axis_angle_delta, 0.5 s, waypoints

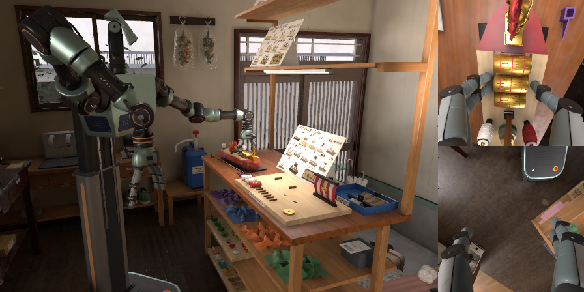R 411 -360 243, 0 0 -100, 0 100 0, 126, tips 0 -75 146, 12 74 147, -12 74 147. L 413 709 99, 1 0 -100, -68 -74 0, 65, tips 0 42 146, 12 -41 147, -12 -41 147. Base. Camera 920 -1077 593, -35 91 -24, 93 36 -1

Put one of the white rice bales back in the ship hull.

right position: 0.0 -0.1 0.0; rotation: -0.70 0.71 0.00 0.3
left position: -2.3 -4.3 5.8; rotation: 0.09 0.97 -0.23 6.3; gripper: 6.6; thumb: 0.0 0.0 0.0; index: 0.0 0.0 0.0
base: -0.1 0.0 0.1
